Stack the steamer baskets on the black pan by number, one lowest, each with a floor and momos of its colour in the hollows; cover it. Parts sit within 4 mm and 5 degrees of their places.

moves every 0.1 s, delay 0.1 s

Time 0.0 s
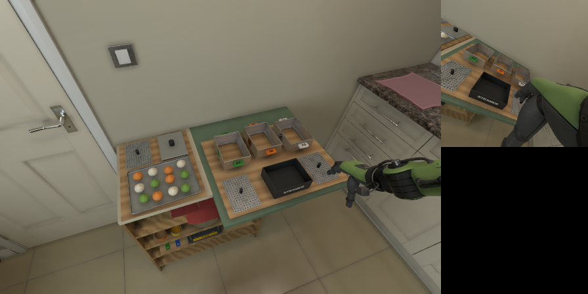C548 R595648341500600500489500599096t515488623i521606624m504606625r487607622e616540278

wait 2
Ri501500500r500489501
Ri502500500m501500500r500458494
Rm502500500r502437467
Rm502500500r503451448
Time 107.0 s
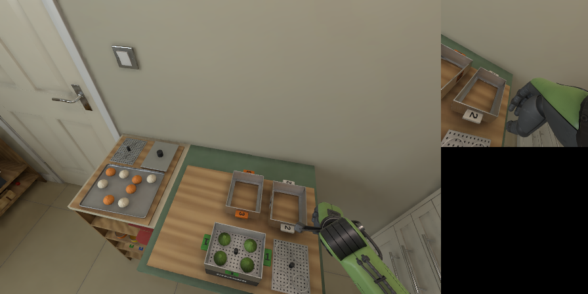C548 R574663316504600502545496589018t515530625i524564626m507563626r490540566e593619225

hold
hold
hold
R500501502500502500500
R501502505499505501500
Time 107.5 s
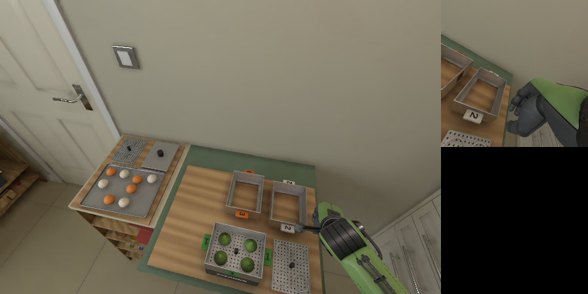C548 R574664317504600502546496589018t515530625i524564626m507563626r490540566e592619226

R503505509498509502500
R504507513497513503500
R504508515496516504500
R504508516495518505500
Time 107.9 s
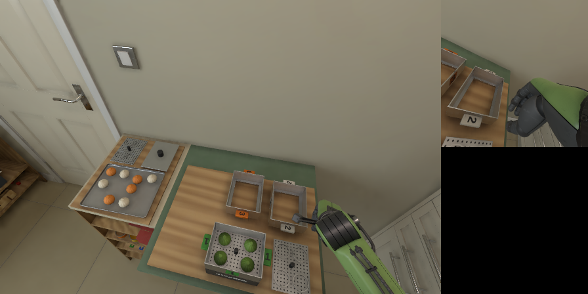C548 R575666321500600498558501582018t515530625i524564626m507563626r490540566e586625233

R504508516495518505500
R505508515495518504500
R505507514495518504500
R505507513495518504500
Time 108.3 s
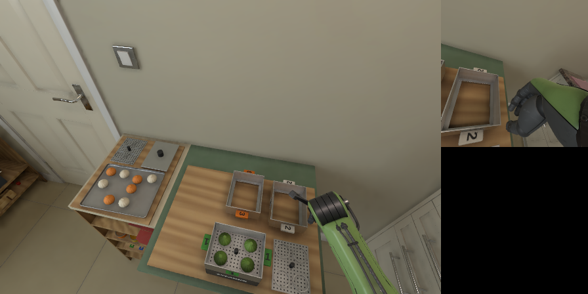C548 R577670327492599492577511563018t515530625i524564626m507563626r490540566e580629244

R505507513496518504500
R505507513496518504500
R505506512496518503500
R504506512496518503500
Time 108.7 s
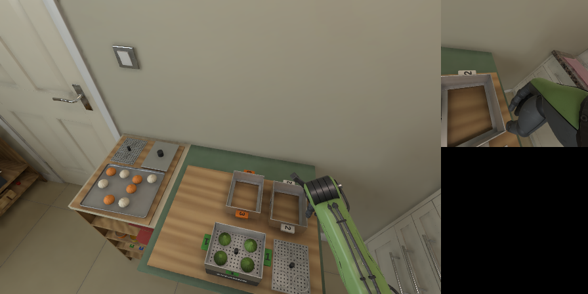C548 R578673332484598489589520540018t515530625i524564626m507563626r490540566e575630255

R504507511496519503500
R504507511497519502500
R504506511497519502500
R504506512497518502500
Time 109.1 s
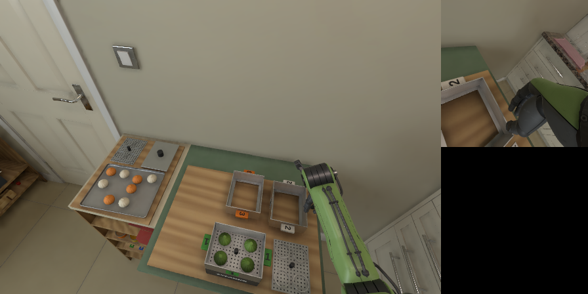C548 R579676337476597489596525513018t515530625i524564626m507563626r490540566e572628266

R504506512497518501500
R504506511497519501500
R504506510498518500500
R504506509498515500500
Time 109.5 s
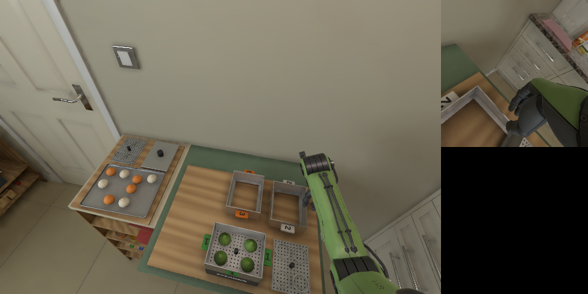C548 R581678342472596492595527486018t515530625i524564626m507563626r490540566e569625276

R503504507499511500500
R501502505499507500500
R500501502500504500500
hold
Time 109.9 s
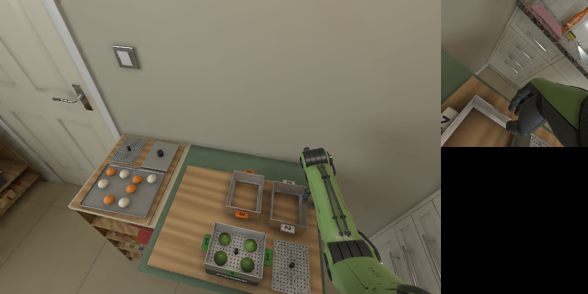C548 R581680345471595494592527471018t515530625i524564626m507563626r490540566e567623280

R500500499500500500500
hold
R501501500
R501507501
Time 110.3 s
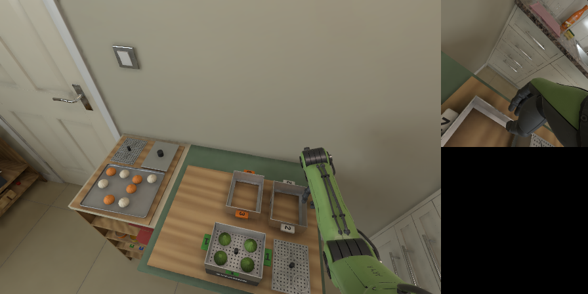C548 R582680345471595495592527471018t515530625i524564626m507563626r490540566e567623280

R501514501500500501500
R500524500500499501500
R500529500501499502500
R500527500
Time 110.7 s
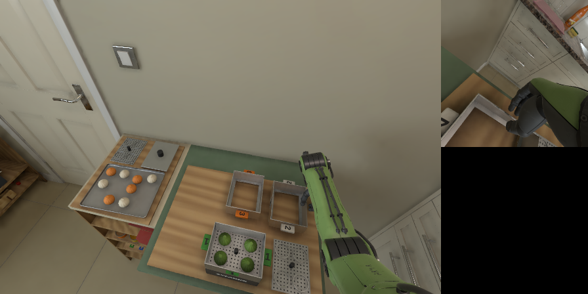C548 R582689345469595494592528472018t515530625i524564626m507563626r490540566e566623281

R500519500501500501500
R500510500
hold
hold
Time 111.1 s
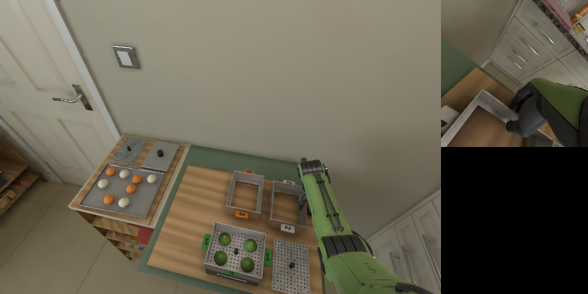C548 R582694345468595495591530472018t515530625i524564626m507563626r490540566e565623282

Rt500505500i500494500m500495500
Rt500506500i500493500m500494500
Rt500506499i499493499m500494499
Rt500506499i499493499m500494499
Rt500505500i500494500m500494500
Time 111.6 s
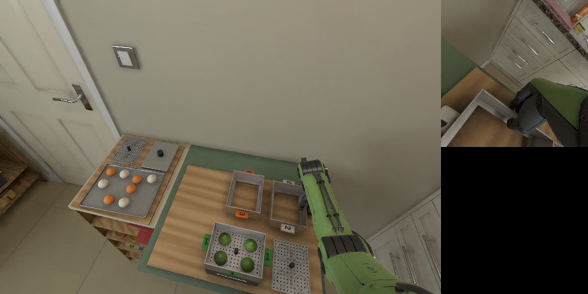C548 R582694345468595495591530472003t515537624i524555625m507556625r490540566e565623282

Ri500495500m500495500
Rt501503499i499499499m499499499
Rt501509496i499498498m499497497r500500498
R500501500t502515494i498495497m499495496r500500497
